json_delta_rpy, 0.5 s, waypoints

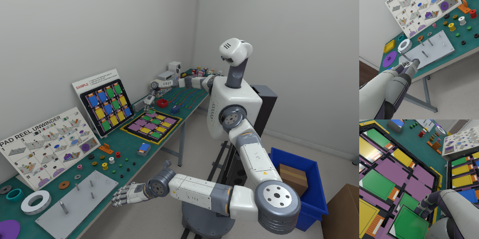R 540 -519 54, 2 0 -100, 52 86 1, 54, tips 15 11 124, 24 80 125, 6 80 125, -10 43 56, -22 42 51. L 460 399 172, 0 0 -100, -97 26 0, 29, tips 56 -104 74, 27 -144 97, 4 -153 102, -18 -145 97, -40 -124 84. Base. Camera 347 797 854, -5 -83 -55, -100 2 6

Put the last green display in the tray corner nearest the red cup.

{"right": {"position": {"x": -4.0, "y": -13.1, "z": -18.9}, "rotation": {"roll": 0.0, "pitch": 0.0, "yaw": 3.4}, "grip": 0.41, "thumb": {"thumb_x": 0.9, "thumb_y": 9.5, "thumb_z": -0.2}, "index": {"index_x": -0.9, "index_y": -4.6, "index_z": -0.9}, "middle": {"middle_x": -0.2, "middle_y": -3.9, "middle_z": -0.6}, "ring": {"ring_x": -0.3, "ring_y": -0.6, "ring_z": 0.2}, "little": {"little_x": 0.5, "little_y": -0.4, "little_z": 0.4}}, "left": {"position": {"x": -0.1, "y": 0.5, "z": -0.5}, "grip": 0.30, "thumb": {"thumb_x": -0.1, "thumb_y": 0.5, "thumb_z": -0.1}, "index": {"index_x": 0.0, "index_y": 0.1, "index_z": 0.1}, "ring": {"ring_x": 0.1, "ring_y": 0.9, "ring_z": 0.6}, "little": {"little_x": 0.0, "little_y": -0.2, "little_z": 0.0}}, "base": {"forward": -0.1, "left": -0.1, "turn_left": 0.0}}
